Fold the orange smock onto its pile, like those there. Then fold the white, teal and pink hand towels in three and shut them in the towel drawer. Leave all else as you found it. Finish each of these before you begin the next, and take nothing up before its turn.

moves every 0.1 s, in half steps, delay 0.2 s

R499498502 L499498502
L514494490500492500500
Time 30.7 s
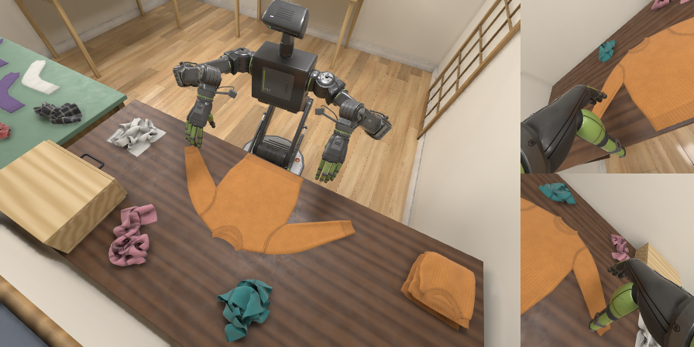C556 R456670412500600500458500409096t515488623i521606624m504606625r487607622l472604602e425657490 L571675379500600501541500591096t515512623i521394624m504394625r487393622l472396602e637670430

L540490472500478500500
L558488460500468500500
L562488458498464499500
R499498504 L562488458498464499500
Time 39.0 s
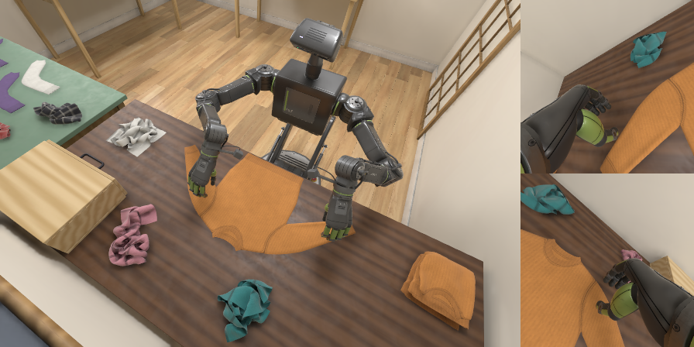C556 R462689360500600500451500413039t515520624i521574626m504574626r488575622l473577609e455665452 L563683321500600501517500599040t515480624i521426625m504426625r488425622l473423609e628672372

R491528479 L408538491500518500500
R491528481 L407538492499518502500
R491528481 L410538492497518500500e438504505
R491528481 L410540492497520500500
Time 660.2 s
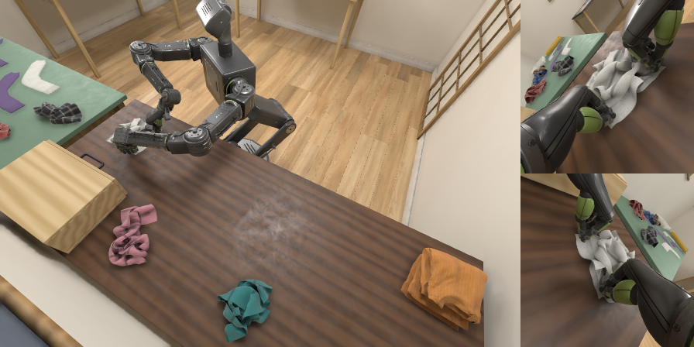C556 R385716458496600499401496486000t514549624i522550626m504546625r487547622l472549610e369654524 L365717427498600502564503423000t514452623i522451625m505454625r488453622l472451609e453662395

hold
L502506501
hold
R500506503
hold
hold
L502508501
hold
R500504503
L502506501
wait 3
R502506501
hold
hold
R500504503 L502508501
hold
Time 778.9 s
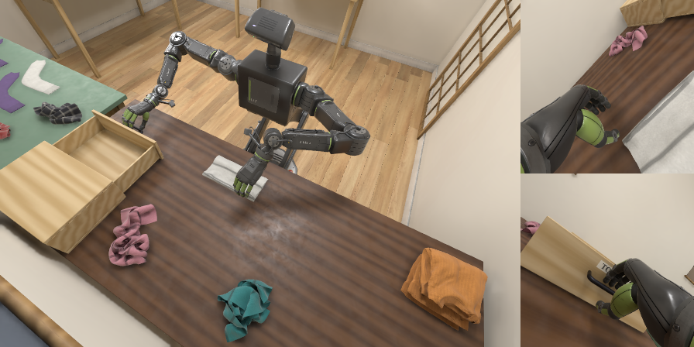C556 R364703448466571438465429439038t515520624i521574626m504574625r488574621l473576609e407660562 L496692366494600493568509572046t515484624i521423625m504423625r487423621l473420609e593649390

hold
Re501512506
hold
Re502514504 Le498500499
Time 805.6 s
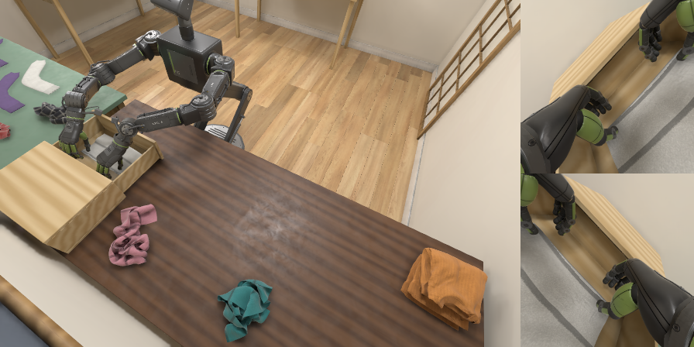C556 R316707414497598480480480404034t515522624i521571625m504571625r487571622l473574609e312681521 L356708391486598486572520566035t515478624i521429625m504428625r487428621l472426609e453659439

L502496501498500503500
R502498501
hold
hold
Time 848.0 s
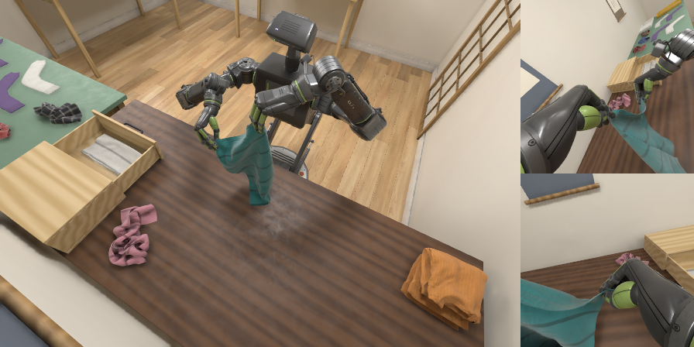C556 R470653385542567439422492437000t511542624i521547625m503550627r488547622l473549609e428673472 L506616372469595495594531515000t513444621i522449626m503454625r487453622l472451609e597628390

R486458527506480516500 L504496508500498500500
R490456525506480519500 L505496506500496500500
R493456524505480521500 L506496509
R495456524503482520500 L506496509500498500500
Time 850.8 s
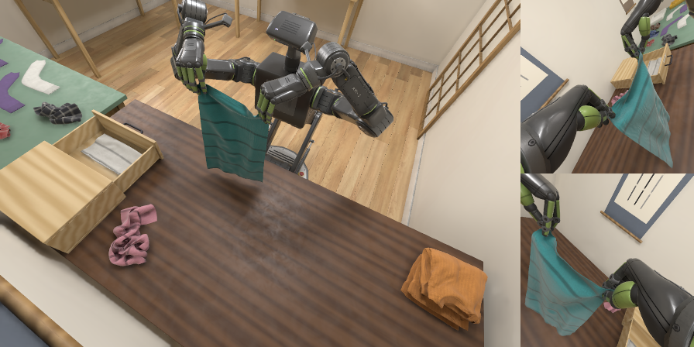C556 R462613406511594468488469406000t511543624i521547625m503550627r488547622l473549609e431638475 L510613379471595492592531525000t513444621i522449626m503454625r487453622l472451609e601626392

hold
hold
hold
hold
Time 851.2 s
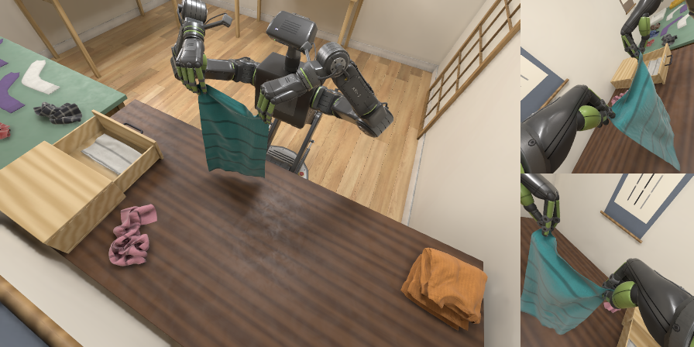C556 R462613406511594468488469406000t511543624i521547625m503550627r488547622l473549609e431638475 L510613379471595492592531525000t513444621i522449626m503454625r487453622l472451609e601626392

hold
hold
hold
hold
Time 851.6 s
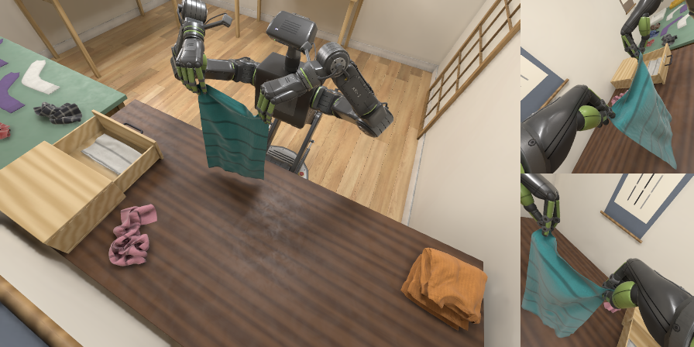C556 R462613406511594468488469406000t511543624i521547625m503550627r488547622l473549609e431638475 L510613379471595492592531525000t513444621i522449626m503454625r487453622l472451609e601626392

hold
hold
hold
hold
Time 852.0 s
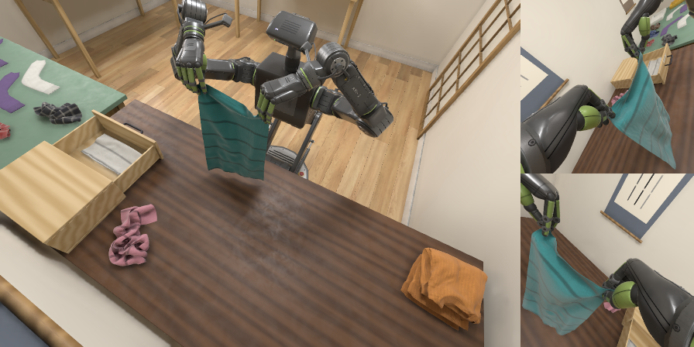C556 R462613406511594468488469406000t511543624i521547625m503550627r488547622l473549609e431638475 L510613379471595492592531525000t513444621i522449626m503454625r487453622l472451609e601626392

hold
hold
hold
hold
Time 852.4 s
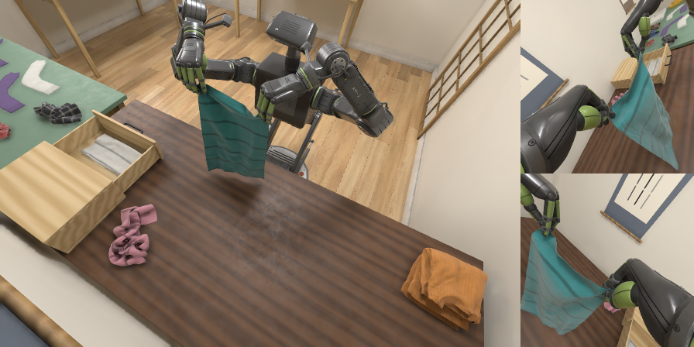C556 R462613406511594468488469406000t511543624i521547625m503550627r488547622l473549609e431638475 L510613379471595492592531525000t513444621i522449626m503454625r487453622l472451609e601626392

hold
hold
hold
hold
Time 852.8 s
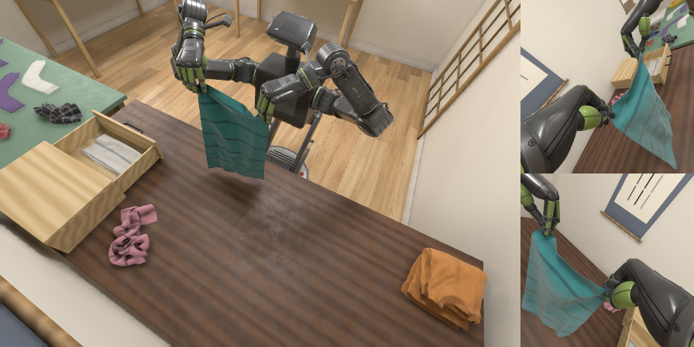C556 R462613406511594468488469406000t511543623i521547625m503550627r488547622l473549609e431638475 L510613379471595492592531525000t513444621i522449626m503454625r487453622l472451609e601626392

hold
hold
hold
hold
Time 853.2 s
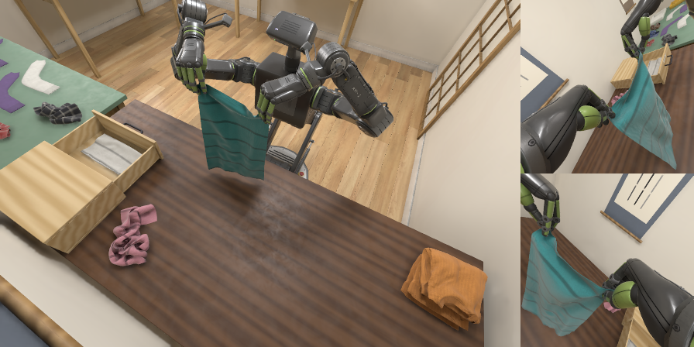C556 R462613406511594468488469406000t511543624i521547625m503550627r488547622l473549609e431638475 L510613379471595492592531525000t513444621i522449626m503454625r487453622l472451609e601626392

hold
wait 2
B497500500
B485500500
B469499500
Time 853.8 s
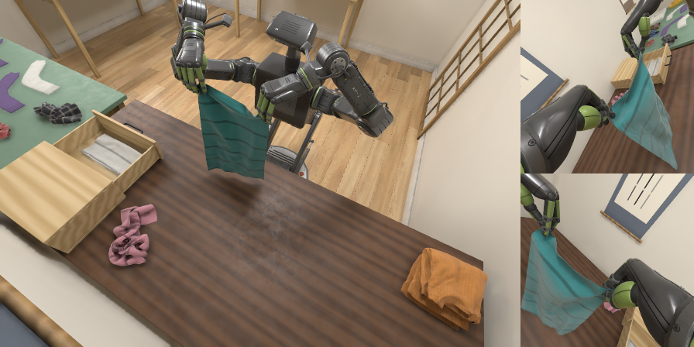C556 R462613406511594468488469406000t511543623i521547625m503550627r488547622l473549609e431638475 L510613379471595492592531525000t513444621i522449626m503454625r487453622l472451609e601626392

L508492513499500502500 B456498501
B450498501
B453499501
B463499500
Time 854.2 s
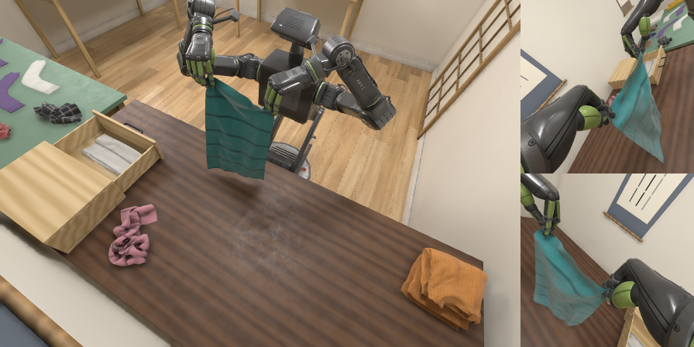C556 R469613419511594468488469406000t511543623i521547625m503550627r488547622l473549609e436638485 L517613392470595492592531525000t513444621i522449626m503454625r487453622l472451609e607626402

B479499500
hold
hold
hold
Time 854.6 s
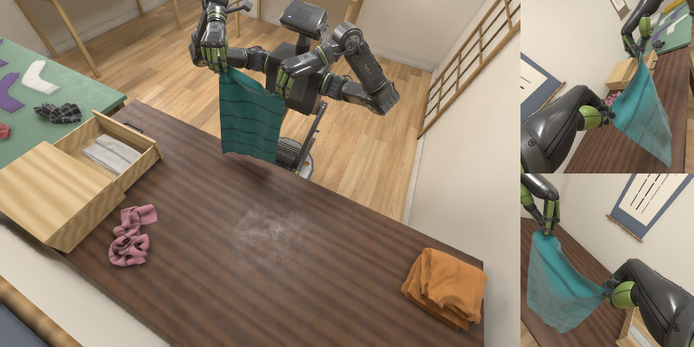C556 R476612432510594467488468406000t511543623i521547625m503550627r488547622l473549609e444638499 L524612405470595491592531525000t513444621i522449626m503454625r487453622l472451609e615626416

hold
hold
hold
hold
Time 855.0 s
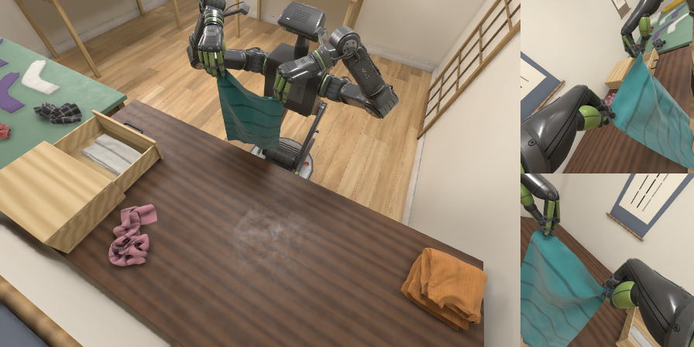C556 R475613430511594468488469406000t511543623i521547625m503550627r488547622l473549609e444638499 L523613403470595492592531525000t513444621i522449626m503454625r487453622l472451609e615626416

L498500499
hold
hold
hold
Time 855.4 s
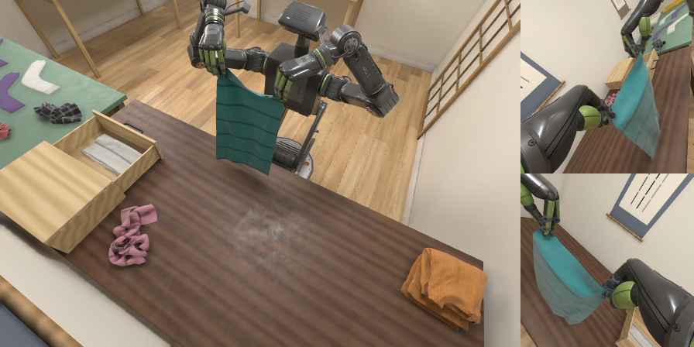C556 R475613430511594468488469406000t511543623i521547625m503550627r488547622l473549609e444638499 L523613403470595492592531525000t513444621i522449626m503454625r487453622l472451609e614626416

hold
hold
hold
hold
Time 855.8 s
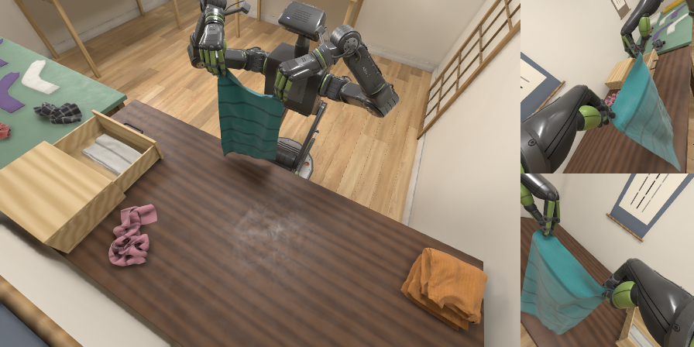C556 R475613430511594468488469406000t511543623i521547625m503550627r488547622l473549609e444638499 L523613403470595492592531525000t513444621i522449626m503454625r487453622l472451609e615626416

hold
hold
hold
R509498519502500504500 L511500515501496498500
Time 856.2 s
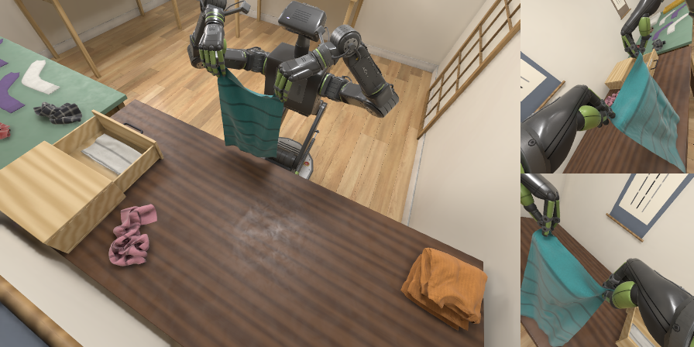C556 R475613430511594468488469406000t511543623i521547625m503550627r488547622l473549609e444638499 L523613403470595492592531525000t513444621i522449626m503454625r487453622l472451609e615626416

R516500533505500511500e496482519 L521502530501490496500
R520498541505500513500e493474530 L526500536501488496500
R520498541506500512500e495472531 L526502536501488496500
R518502537506500512500e497474532 L526504533501490496500
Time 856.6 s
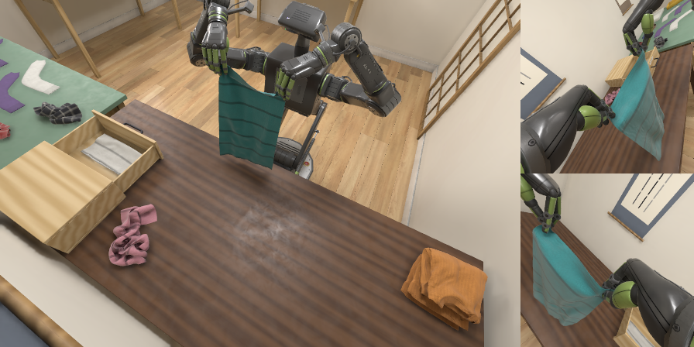C556 R477613434506595470489471405000t511543623i521547625m503550627r488547622l473549609e443637501 L526614407472596491591529529000t513444621i522449626m503454625r487453622l472451609e617626417

R516506536506500512500e497474532 L522508531502490494500
R517510534508500506500e497478532 L519510531502494494500
R517514534509500501500e494482533 L519514531503498492500
R516518533507500500500e493488530 L519520531503500492500
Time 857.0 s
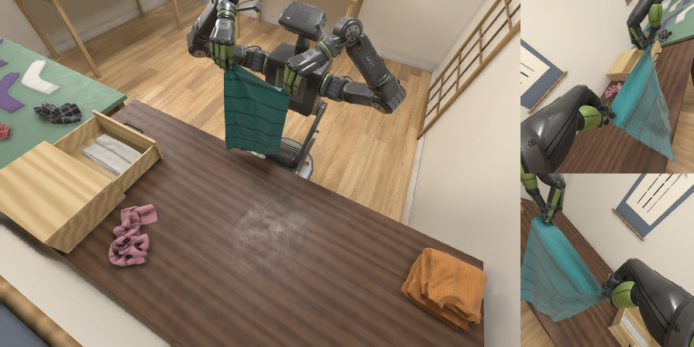C556 R481614442498597474492474404000t511543623i521547625m503550627r488547622l473549609e442631508 L531615413476597490590526536000t513443621i522449626m503454625r487453622l472451609e621624419

R517520532507500500500e494496523 L518520530503500492500
R516524529508500499500e495502514 L517522527503500492500
R514526525508498499500 L516526526503500492500
R510534517506498499500 L510534517
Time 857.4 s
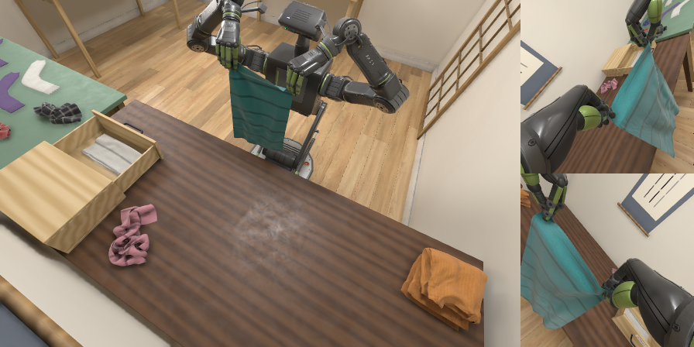C556 R485620450498598480491480402000t511543623i521547625m503550627r488547622l473549609e441628514 L535620421482598493591519537000t513443621i522449626m503454625r487453622l472451609e624625420

R505542511506500499500 L506544509502500497500
R501548506 L502548504502500497500
R499552502503500500500 L502552501501500496500
R499552502503500500500 L500552500501500496500
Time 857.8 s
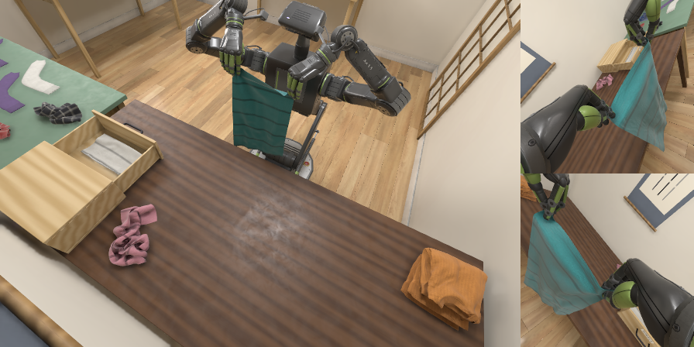C556 R486629452499599484492484402000t511543623i521547625m503550627r488547622l473549609e438632516 L537629423485599494591516537000t513443621i522449626m503454625r487453622l472451609e627628418

R499548502503500500500m503484491 L500550500
R499530502 L503530500
L503510500
hold
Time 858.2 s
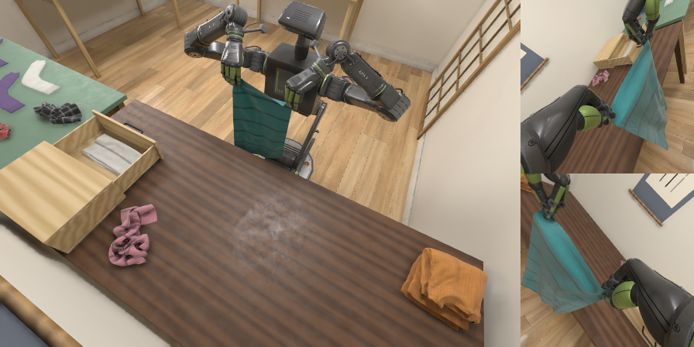C556 R486638452499599486491486401000t511543623i521547625m503550627r488547622l473549609e436637517 L537639423487599495592514537000t513443621i522449626m503454625r487453622l472451609e629632417

hold
hold
hold
hold
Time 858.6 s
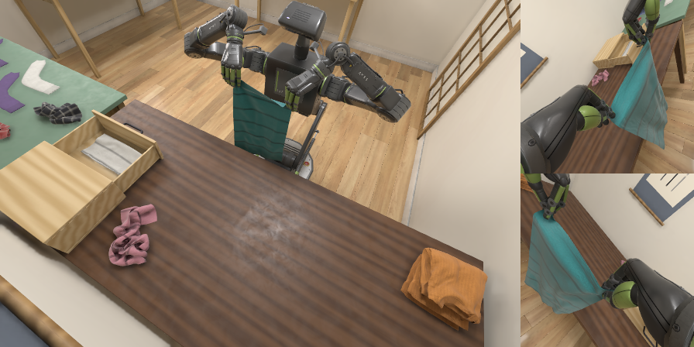C556 R486639452499599486491486401000t511543623i521547625m503550627r488547622l473549609e436638517 L537639423487599495592514537000t513443621i522449626m503454625r487453622l472451609e629633417

hold
hold
hold
hold
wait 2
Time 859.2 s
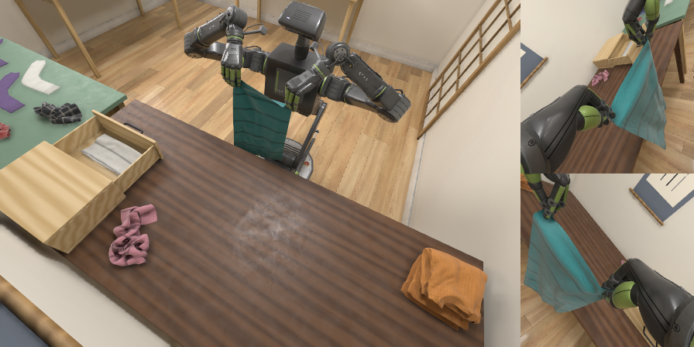C556 R486639452499599486491486401000t511543623i521547625m503550627r488547622l473549609e436638517 L537639423487599495592514537000t513443621i522449626m503454625r487453622l472451609e629633417

hold
hold
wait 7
R490504486 L492504484e498500499
R482510470 L482510470e493502495
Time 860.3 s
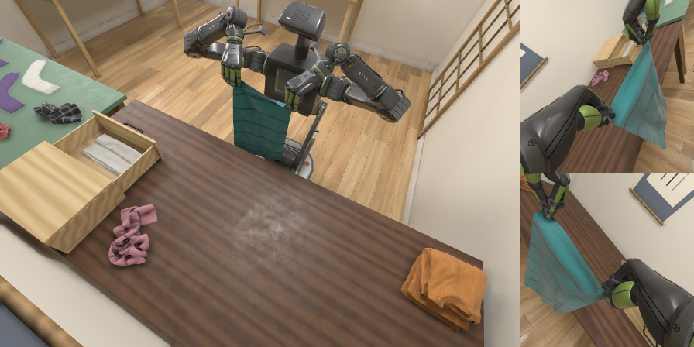C556 R486639452499599486491486401000t511543623i521547625m503550627r488547622l473549609e436638517 L537639423487599495592514537000t513443621i522449626m503454625r487453622l472451609e629633417

R478512462 L478512462
R478512462497498500500 L478512462499498502500
R478512465 L480512463
R478512465497500500500 L480512463499500502500
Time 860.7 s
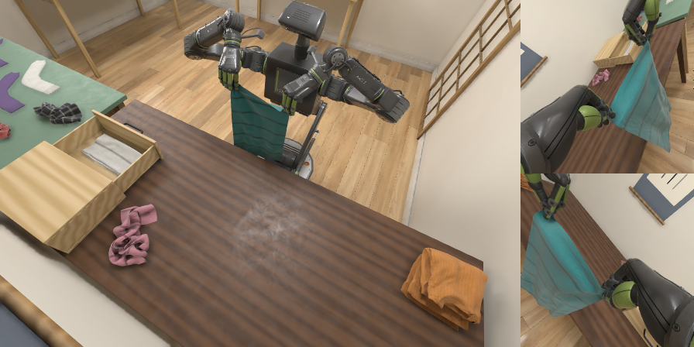C556 R483641447499599486491486401000t511543623i521547625m503550627r488547622l473549609e435640516 L534641418487599495592514537000t513443621i522449626m503454625r487453622l472451609e628634416

R480512463497500500500 L480512463499500502500
R480512463 L480512463
R478512465497500500500 L480514463499500502500
R478514465496500502500 L480516463498500503500
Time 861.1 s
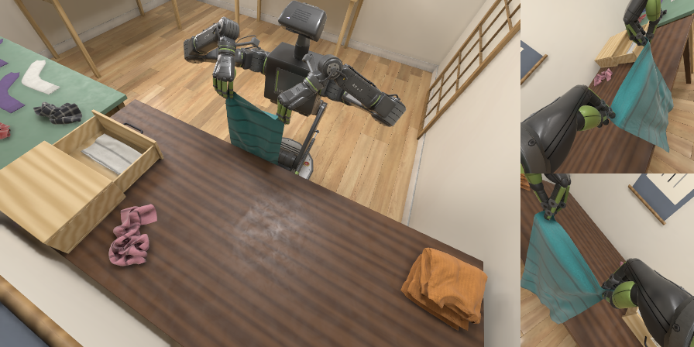C556 R478644438499599484492484402000t511543623i521547625m503550627r488547622l473549609e435644513 L528645409486599494591515538000t513443621i522449626m503454625r487453622l472451609e624637414

R480520466496500502500 L480518466
R480524466 L480522466498500503500
R480526466496500499500 L480526466499500504500e496514495
R480526466494500501500e497514500 L482528467499500504500
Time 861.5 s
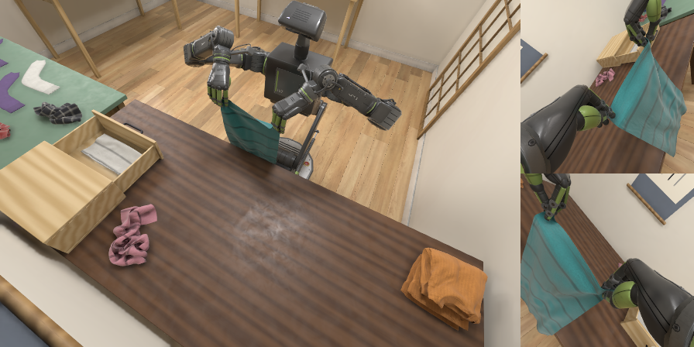C556 R474648430498598483492483402000t511543623i521547625m503550627r488547622l473549609e435647511 L524649401484599494591517537000t513443621i522449626m503454625r487453622l472451609e622640412

R482528467494500501500e497514500 L483526466498498503500
R482526467e498518496 L482528467498498503500
R481528469497500500500e499524492 L480526466497500505500
R480528466494500501500e500526490 L480528466
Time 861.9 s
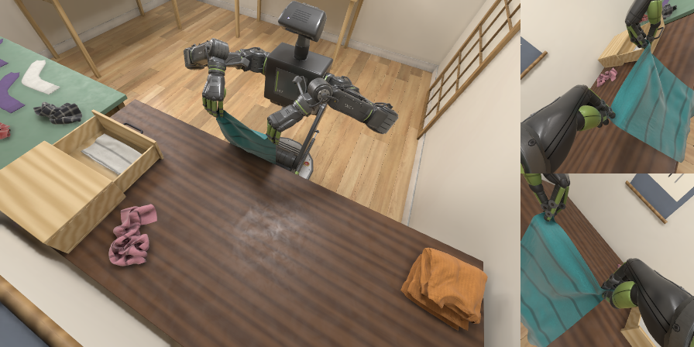C556 R470654422498598480492480402000t511543623i521547625m503550627r488547622l473549609e434651510 L519655394482598493591520538000t513443621i522449626m503454625r487453622l472451609e620643410

R482528467e499522494 L482526467499500504500
R481528469494500501500 L483528468499500504500
R482526470 L483526468497500505500
R484526471497500500500 L484526471
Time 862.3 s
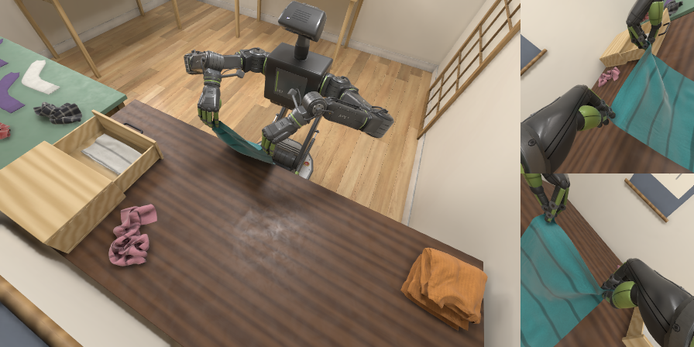C556 R466660415498597477492477403000t511543623i521547625m503550627r488547622l473549609e434655509 L515661387479598492590522537000t513443621i522449626m503454625r487453622l472451609e618646409

R483526473496500499500 L484526471498498503500
R483524473494500501500 L484524471499498504500
R484524474 L484526474499500504500
R485524472496500502500 L485524472498500503500
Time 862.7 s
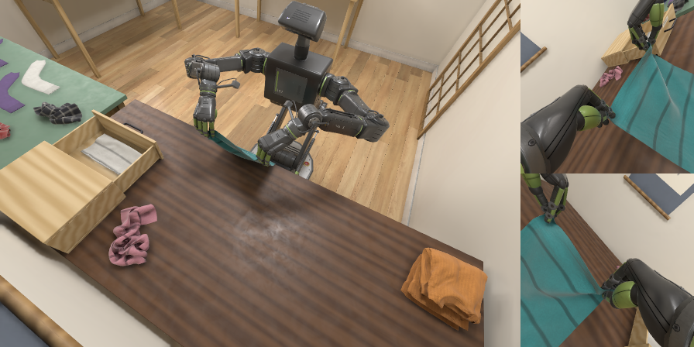C556 R461667407498597474492474404000t511543623i521547625m503550627r488547622l473549609e435660506 L511668379477597490589525537000t513443621i522449626m503454625r487453622l472451609e614651407

R485526472494500501500 L485524472498500503500
R483526473 L484524471499500504500
R483526473496500499500 L484524471498500506500
R484524474494500501500 L485524472
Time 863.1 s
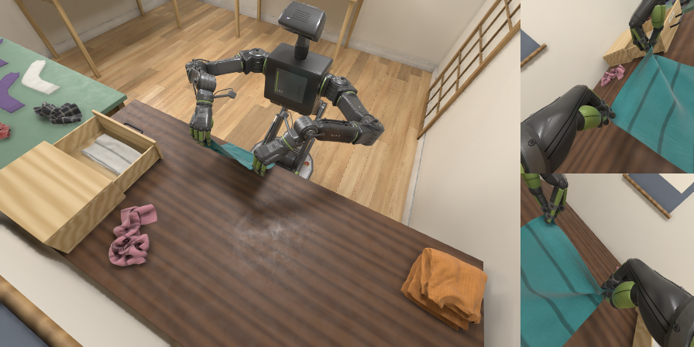C556 R458672402497596472492472404000t511543623i521547625m503550627r488547622l473549609e436662505 L508673373475596490589527537000t513443621i522449626m503454625r487453622l472451609e612654407

R484524474494500501500 L485526472498500503500
R484524474494500501500 L484524474497500505500
R484524474494500501500 L484524474497498505500e484512498
R486524475 L484522474498498506500
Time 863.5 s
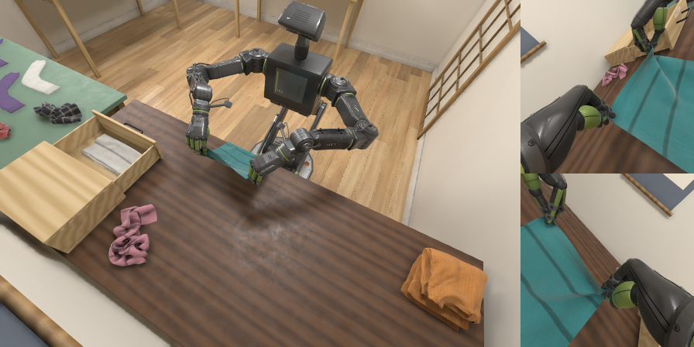C556 R454678395497595469492469405000t511543623i521547625m503550627r488547622l473549609e437666502 L504679367472595489588530536000t513443621i522449626m503454625r487453622l472451609e608658406

R486522475494500501500 L484522474
R484524474494500501500 L485522472499500504500
R484524474494500501500 L485524472497500505500
R486520475494500501500 L486522475497500505500
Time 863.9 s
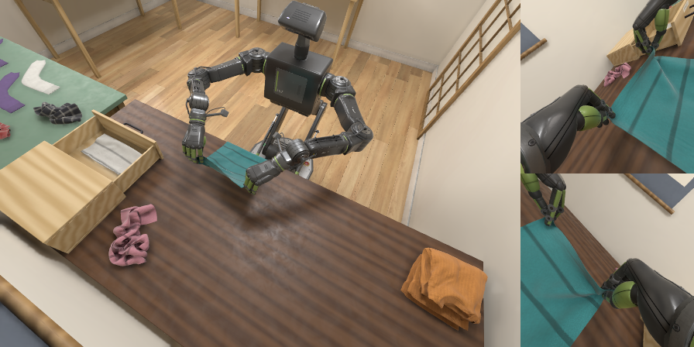C556 R450685388497594465492465407000t511543623i521547625m503550627r488547622l473549609e439670499 L500685360468594487587534536000t513443621i522449626m503454625r487453622l472451609e603662405

R490512486 L492512487
hold
hold
L503498502
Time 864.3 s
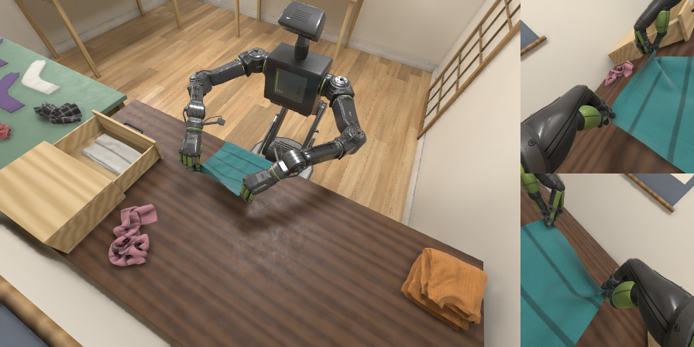C556 R447689384497593463493463407000t511543623i521547625m503550627r488547622l473549609e440672497 L497690355466593486586536535000t513443621i522449626m503454625r487453622l472451609e600665405

R502498501
hold
hold
hold
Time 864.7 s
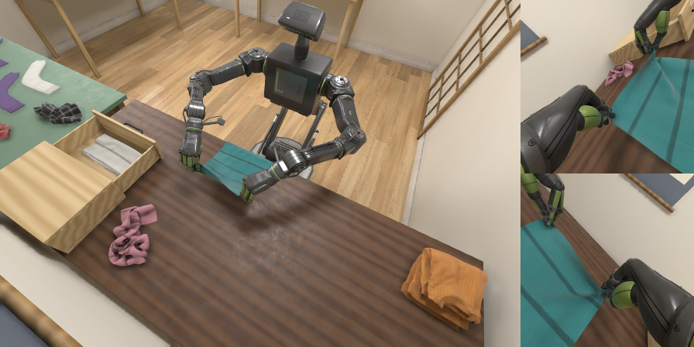C556 R447689384497593463493463407000t511543623i521547625m503550627r488547622l473549609e440672497 L497690355466593486586537535000t513443621i522449626m503454625r487453622l472451609e601665405

hold
hold
hold
R503496502
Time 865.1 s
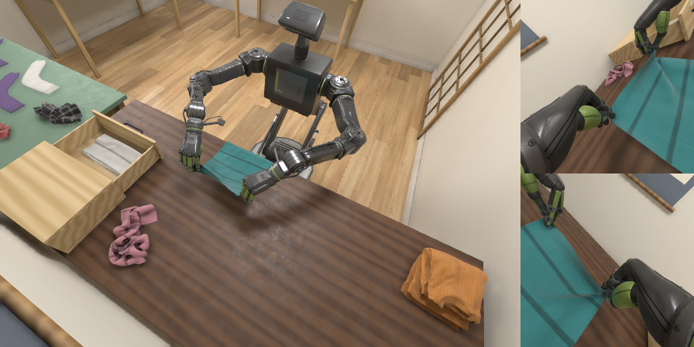C556 R447689384497593463493463407000t511543623i521547625m503550627r488547622l473549609e440672497 L497690355466593486586537535000t513443621i522449626m503454625r487453622l472451609e601665405

hold
hold
hold
hold
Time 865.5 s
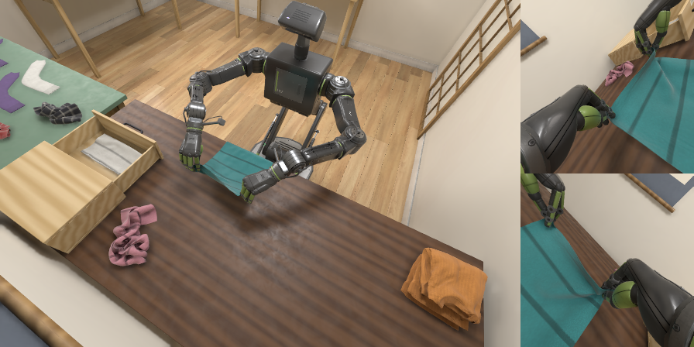C556 R448689384497593463493463407000t511543623i521547625m503550627r488547622l473549609e440672497 L497690355466593486586537535000t513443621i522449626m503454625r487453622l472451609e601665405

hold
hold
R496498499 L494498498499498502500
R491500499497500500500 L489498495
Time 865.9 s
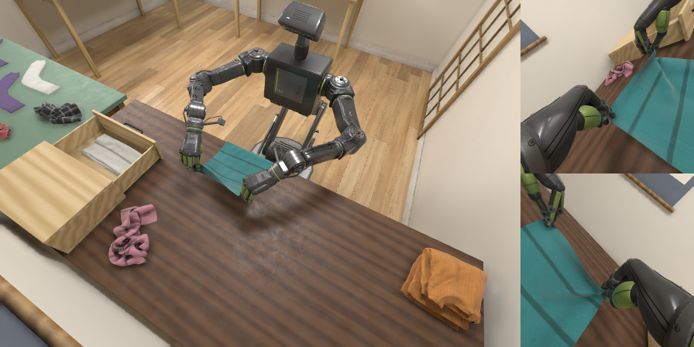C556 R448689384497593463493463407000t511543623i521547625m503550627r488547622l473549609e440672497 L497690355466593486586537535000t513443621i522449626m503454625r487453622l472451609e601665405

R490500497 L486498492499498502500
R490500497e501498498 L486498492
R490498497498500499500e500494500 L487498493499498504500
R490498497497500500500 L487498493
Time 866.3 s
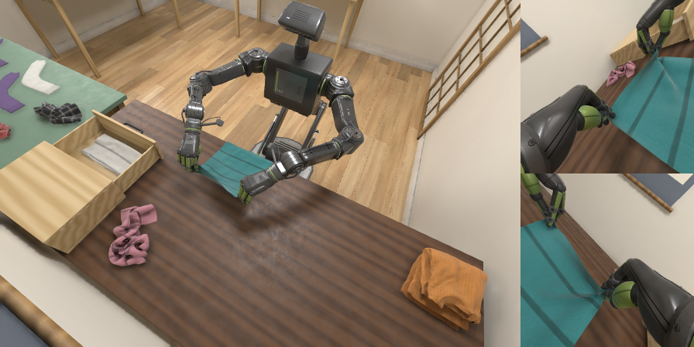C556 R445689383497592462493462408000t511543623i521547625m503550627r488547622l473549609e440672497 L494690353465593485585538536000t513443621i522449626m503454625r487453622l472451609e597665406

R490498497497500500500 L487498493499498502500
R490500497497500500500 L486498492499498502500
R490498497 L486498492498498503500
R492498497497500500500 L487498493
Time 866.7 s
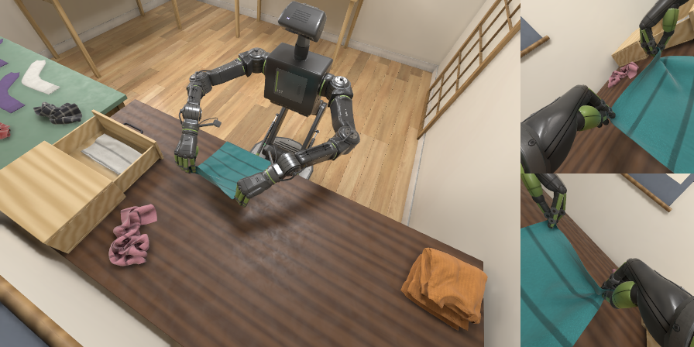C556 R443689382497592461493460408000t511543623i521547625m503550627r488547622l473549609e440672497 L492690351464592484584539537000t513443621i522449626m503454625r487453622l472451609e594666406

R496498499
hold
hold
hold
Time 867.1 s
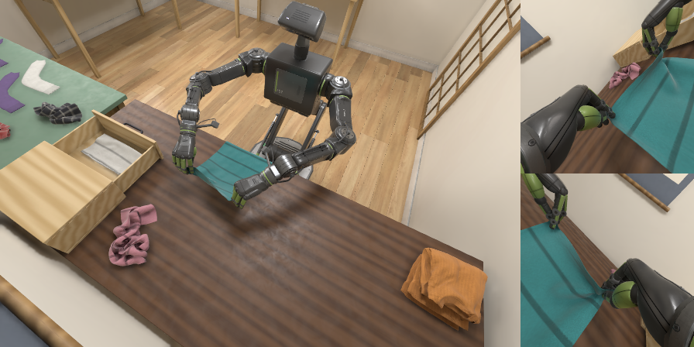C556 R441689381497591459493459409000t511543623i521547625m503550627r488547622l473549609e440672497 L489690350463591483583541537000t513443621i522449626m503454625r487453622l472451609e591666406

hold
hold
hold
hold
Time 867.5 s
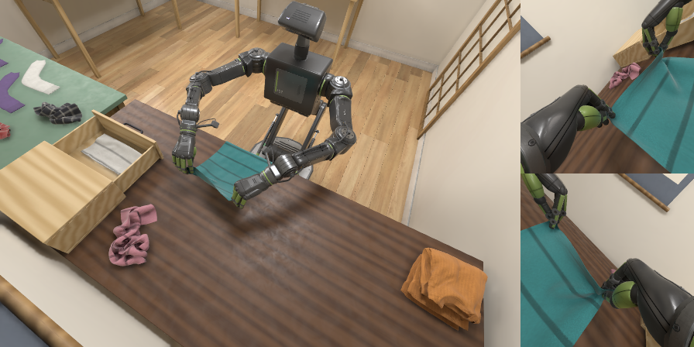C556 R441689381497591459493459409000t511543623i521547625m503550627r488547622l473549609e440672497 L490690350463591483583541537000t513443621i522449626m503454625r487453622l472451609e591666406

hold
hold
hold
hold
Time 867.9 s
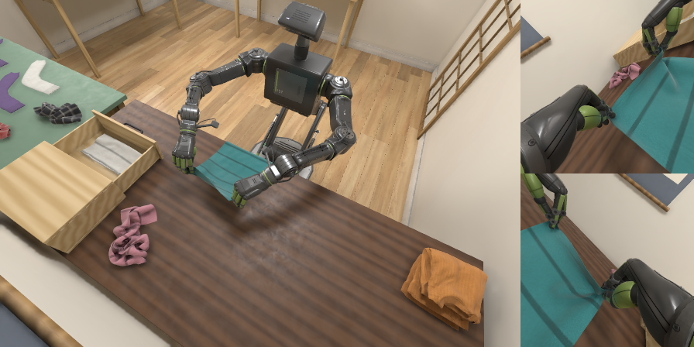C556 R441689381497591459493459409000t511543623i521547625m503550627r488547622l473549609e440672497 L490690350463591483583541537000t513443621i522449626m503454625r487453622l472451609e591666406

hold
hold
hold
hold
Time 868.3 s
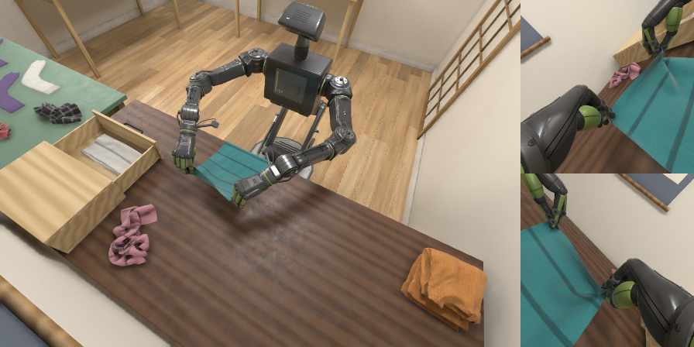C556 R441689381497591459493459409000t511543623i521547625m503550627r488547622l473549609e440672497 L490690350463591483583541537000t513443621i522449626m503454625r487453622l472451609e591666406

hold
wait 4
R498496496 L498498496499498502500
R494498491497500500500 L494498491
R491498489 L491498489499498502500
